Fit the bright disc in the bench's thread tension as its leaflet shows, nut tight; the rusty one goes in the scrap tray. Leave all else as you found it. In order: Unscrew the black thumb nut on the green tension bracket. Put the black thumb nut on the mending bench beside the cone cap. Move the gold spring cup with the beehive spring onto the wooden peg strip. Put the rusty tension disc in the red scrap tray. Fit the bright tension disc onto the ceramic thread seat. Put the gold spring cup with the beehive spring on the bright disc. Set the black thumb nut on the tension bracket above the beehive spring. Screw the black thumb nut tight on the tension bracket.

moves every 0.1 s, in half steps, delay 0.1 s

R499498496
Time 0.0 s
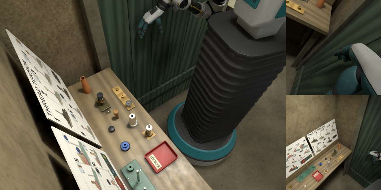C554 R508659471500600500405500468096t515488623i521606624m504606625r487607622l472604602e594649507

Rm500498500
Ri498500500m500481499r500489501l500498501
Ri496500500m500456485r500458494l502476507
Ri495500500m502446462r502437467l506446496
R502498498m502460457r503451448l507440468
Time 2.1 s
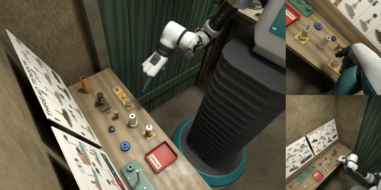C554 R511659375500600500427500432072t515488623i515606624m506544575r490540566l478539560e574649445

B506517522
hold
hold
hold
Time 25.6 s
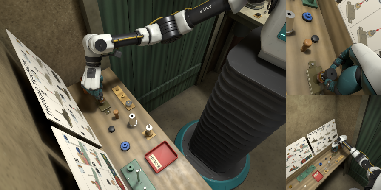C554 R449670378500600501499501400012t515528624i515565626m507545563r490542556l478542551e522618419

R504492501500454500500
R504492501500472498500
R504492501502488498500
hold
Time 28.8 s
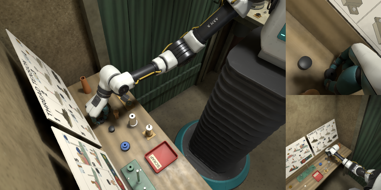C554 R450689355500600500430500429012t516527624i515565625m507545563r490543556l478542550e539636407

hold
R502498502
hold
Rt500508498i501492498
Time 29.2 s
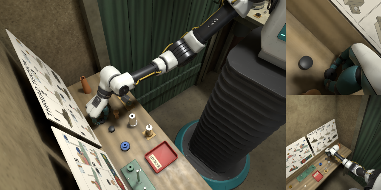C554 R451689355500600500430500429012t516527624i515565625m507545563r490543556l478542550e539636407

Rt500503499i500497499
Rt500499500i500501500
Rt500497500i500503500
Rt500495500i500505500
Rt499495500i500507500m500499505r500500503l500499504
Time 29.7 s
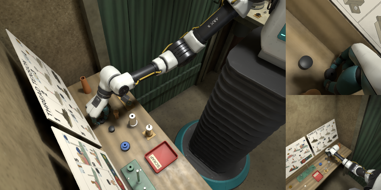C554 R451689355500600500430500429015t516526624i515566625m507545563r490543556l478542550e539636407

Rt499498500i500504500m500498507r500499503l500499503
R504494499m500498507r500498507l501498506
Rm500500506r500499503l500500503
Rr500500502l500500503
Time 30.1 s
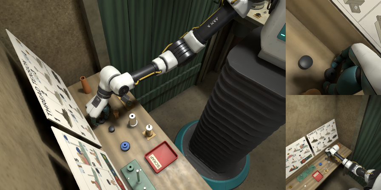C554 R451689355500600500430500429021t515522624i515572625m507543570r490541560l478540554e539637407

R502492500m500501503r500500502l500500502
R502480500
R502466500498502500500r500500502
R503456504489512498500r500500502l501500501
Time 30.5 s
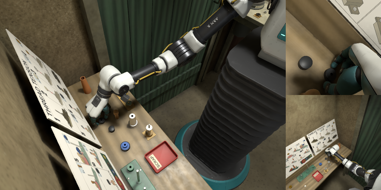C554 R451688355500600500430500429021t515522624i515572625m507543574r490541563l478540558e539636407

R503452505481522496500
R504452507477528496500
R502456508475528497500r500499501l500499501
R502458510475530497500
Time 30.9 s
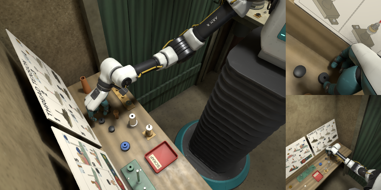C554 R451679356501599488420494440021t515522624i515572625m507544574r490541565l479540559e540637413

R502460512475530495500
R503462514475528497500
R503464514475528497500
R503468516475528497500
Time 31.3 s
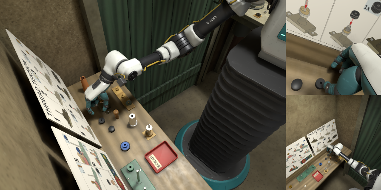C554 R450670358499595470409486461021t515522624i515572625m507544574r490540566l478539560e542638423

R504468518475530497500
R505472524475530497500
R503476526475528495500
R502482530475528495500
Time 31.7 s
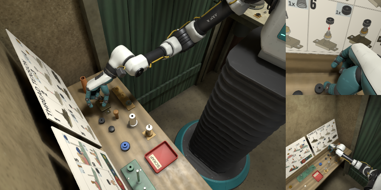C554 R451663362491587452402483487021t515522624i515572625m507544574r490540566l478539560e546638434

R502486532477530496500
R503492534477530496500
R503498534475528497500
R503504536475528497500
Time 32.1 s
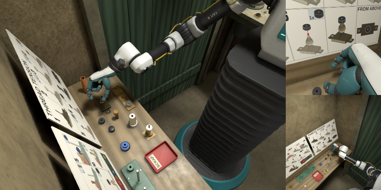C554 R450661369482578440402486511021t515522624i515572625m507544574r490540566l478539560e549637443

R503508536475530497500
R501514535475530497500
R502522530475530497500
R503534524475530497500
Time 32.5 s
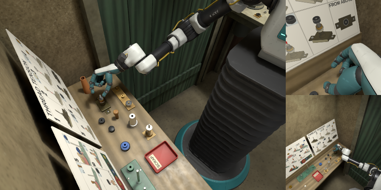C554 R450663377469566431406493535021t515522624i515572625m507544574r490540566l478539560e554637448

R503544516477526496500
R503548505485516497500
R502548500
R500538498
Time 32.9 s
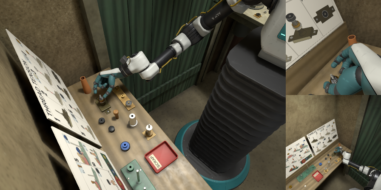C554 R450672380460558429413500549021t515522624i515572625m507544574r490540566l478539560e558641445

R500528500
R502514500
hold
hold
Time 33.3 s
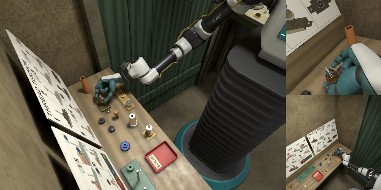C554 R450679379460557428413500549021t515522624i515572625m507544574r490540566l478539560e559643442

Rt500504500i500495500
hold
Rt500504500i500495500
Rt500504500i500495500
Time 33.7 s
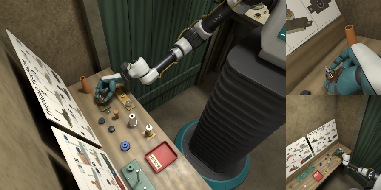C554 R450679379460557429413500549015t515526624i515567626m507544574r490540566l478539560e560643442

Ri500495500
Rt500504500i500494500
Rt500501500i500497499
Rt500506499i501493498m500500498r500501498l501501498
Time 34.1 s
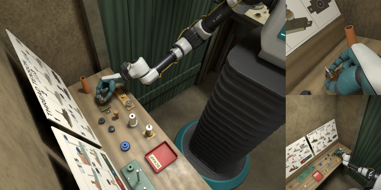C554 R450679380460557429413500549012t515528625i515565626m507544574r490540566l478539560e559643442

R502494498t500506498m500500497r500500497
R502482498t500508498i501491498m500500497r500500497l501501497
R502464500t501507498m500500497r500500497
R502440500m500500497r500500497l500500498
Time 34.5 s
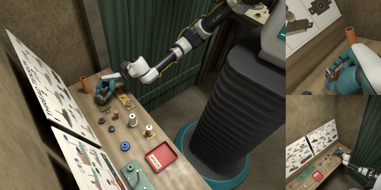C554 R450675379460557429413500549010t515528624i515564626m507544571r490540562l479540557e559642443

R507424505500502500500m500500497r500500497l500500498
R527434531500510500500i501492498m500500497r500500497l500500498
R549460560500520500500
R562490575500526502500m500500497r500501498l500501498
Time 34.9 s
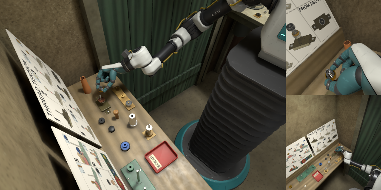C554 R453664384456558431416500554011t515528624i515563626m507544567r490540559l479540554e557637452

R562514573500530502500
R548544558500528500500
R534566538500526500500r500502499
R518570519500520500500
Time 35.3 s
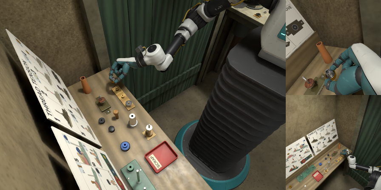C554 R465671400441557443430500571011t515528624i515563626m507544565r490542558l478541553e568634463

R507556505500514500500
R504540499500508500500
R502526498
R502514498
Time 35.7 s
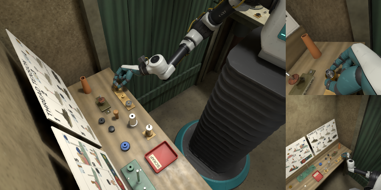C554 R466681401438557447435500576011t515528624i515563626m507544565r490543557l478541553e573640456

hold
hold
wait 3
R498498498
hold
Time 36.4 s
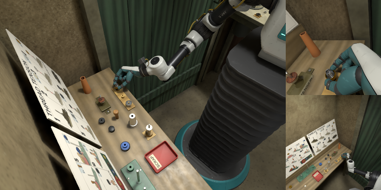C554 R466682401438557447435500576011t515528624i515563626m507544565r490543557l478541553e573641455

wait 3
R500498498
R500502498
R502506498
R502506498
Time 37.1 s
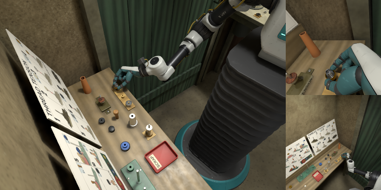C554 R465682401438557447435500576011t515528624i515563626m507544565r490543557l478541553e573641455

hold
R500500498
hold
R502498498
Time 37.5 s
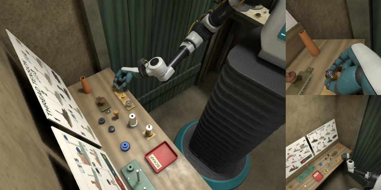C554 R465684401438557447435500576011t515528624i515563626m507544565r490543557l478541553e573641454

hold
R502500498
R502506498
R502510498
R502506498
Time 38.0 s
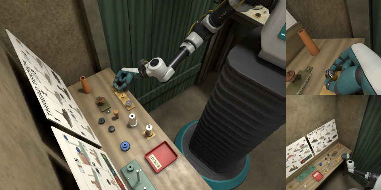C554 R465685401438557447435500576011t515528624i515563626m507544565r490543557l478541553e573642454

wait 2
Rt500504499i500496499
R500498498t499500500i500499500
Rt500498500i500502500
Rt500496500i500504500
Rt500492500i500510499m500500502r500500502l500500502
Rm500498504r500498504l500499504
